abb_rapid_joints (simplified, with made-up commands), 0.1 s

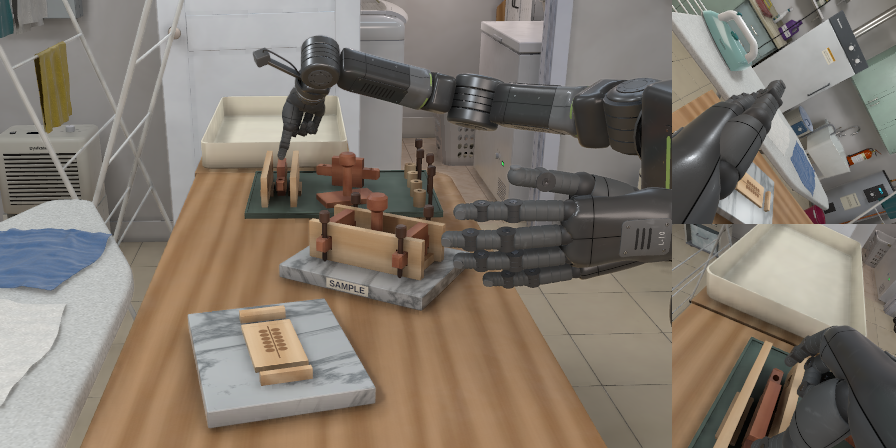R joints 81 67 -54 72 35 -98 101, 524 -662 100, 29 -10 -95, -25 -97 3, 54, tips 15 -1 124, 15 94 126, 6 43 75, -10 40 66, -21 39 60. L joints 34 38 13 134 65 -65 103, 466 202 283, 35 -93 6, -93 -34 14, 28, tips 55 -104 74, 26 -141 101, 5 -153 102, -17 -145 97, -40 -123 85. Torso joints 203. Base. Camera 806 837 506, -23 -91 -35, -97 25 0
T_ROB_R: MoveAbsJ [80.7,67.3,-54.1,71.6,34.7,-98.1,101.1], v10, fine, tool0;
T_ROB_R: g_MoveTo 54.4;
T_ROB_R: Set_thumb [15.4,-0.6,124.4];
T_ROB_R: Set_index [15.1,94.2,125.6];
T_ROB_R: Set_middle [6.0,43.3,74.7];
T_ROB_R: Set_ring [-10.3,39.9,65.9];
T_ROB_R: Set_little [-21.3,39.0,59.6];
T_ROB_L: MoveAbsJ [33.6,37.8,13.0,134.4,64.6,-65.0,102.9], v10, fine, tool0;
T_ROB_L: g_MoveTo 28.1;
T_ROB_L: Set_thumb [55.3,-103.9,74.4];
T_ROB_L: Set_index [26.2,-140.7,100.5];
T_ROB_L: Set_middle [4.6,-153.3,101.9];
T_ROB_L: Set_ring [-17.4,-145.2,97.0];
T_ROB_L: Set_little [-40.1,-122.7,85.3];
Set_torso [202.8];
Set_base [0.0,0.0,0.0];

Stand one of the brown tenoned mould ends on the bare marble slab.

T_ROB_R: MoveAbsJ [79.7,67.3,-54.3,71.9,34.3,-97.2,102.0], v40, fine, tool0;
T_ROB_R: Set_thumb [15.3,0.2,125.2];
T_ROB_R: Set_index [15.2,93.8,125.4];
T_ROB_R: Set_middle [6.0,43.3,74.8];
T_ROB_R: Set_ring [-10.4,40.0,65.8];
T_ROB_R: Set_little [-20.9,38.6,60.0];
T_ROB_L: g_MoveTo 28.2;
T_ROB_L: Set_index [26.4,-143.5,96.9];
T_ROB_L: Set_middle [4.5,-153.4,101.7];
T_ROB_L: Set_ring [-17.3,-145.1,97.1];
T_ROB_L: Set_little [-39.9,-122.3,85.8];
